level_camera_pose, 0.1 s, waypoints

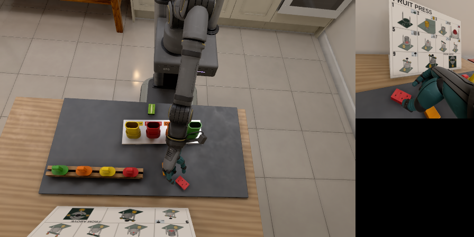R 74 729 143, 38 84 -39, -68 -2 -73, 23, tips 13 15 105, 13 64 106, 5 37 62. Base. Camera 782, 9 90 44, 100 -10 0
R519682286538584461432498427023t500500500i500500500m500500500 B500500500

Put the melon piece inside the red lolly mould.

R519690285539584462432498427023i500499500 B501501500
